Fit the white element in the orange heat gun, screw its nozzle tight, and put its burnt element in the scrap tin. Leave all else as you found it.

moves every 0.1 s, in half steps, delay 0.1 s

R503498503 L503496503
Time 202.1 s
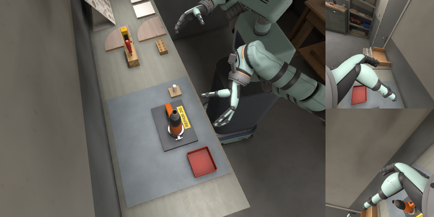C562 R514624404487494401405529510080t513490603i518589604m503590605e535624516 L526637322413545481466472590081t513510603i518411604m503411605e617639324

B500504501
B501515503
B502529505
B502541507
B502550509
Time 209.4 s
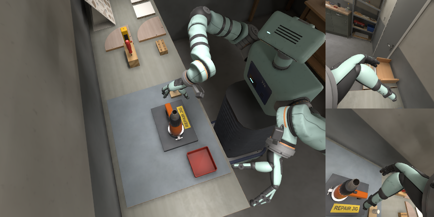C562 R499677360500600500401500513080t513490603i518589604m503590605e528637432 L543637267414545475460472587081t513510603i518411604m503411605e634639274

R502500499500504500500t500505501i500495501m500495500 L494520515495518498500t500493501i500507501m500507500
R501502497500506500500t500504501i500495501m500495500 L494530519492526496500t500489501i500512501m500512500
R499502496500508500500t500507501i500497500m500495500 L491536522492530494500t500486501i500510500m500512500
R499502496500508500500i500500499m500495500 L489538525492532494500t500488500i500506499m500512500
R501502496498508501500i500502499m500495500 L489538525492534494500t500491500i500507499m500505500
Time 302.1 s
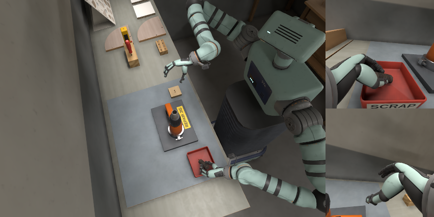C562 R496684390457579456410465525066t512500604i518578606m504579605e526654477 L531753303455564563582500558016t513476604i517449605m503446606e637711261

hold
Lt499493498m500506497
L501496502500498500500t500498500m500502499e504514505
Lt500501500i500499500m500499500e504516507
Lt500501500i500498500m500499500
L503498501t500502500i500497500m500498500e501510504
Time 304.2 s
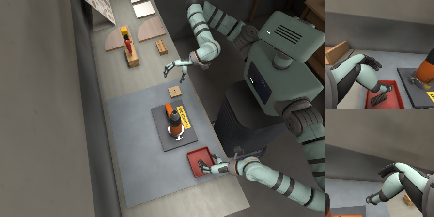C562 R496684390457579456410465525066t512500604i518578606m504579605e526654477 L531726303456564563582500558052t513493604i517429605m503428605e637697258

hold
hold
hold
hold
hold
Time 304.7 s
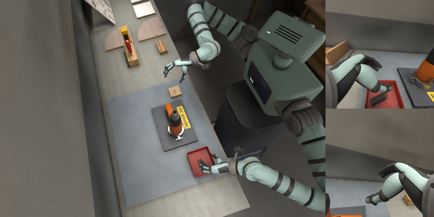C562 R496684390457579456410465525066t512500604i518578606m504579605e526654477 L531726303456564563582500558052t513493604i517429605m503428605e637697258

done
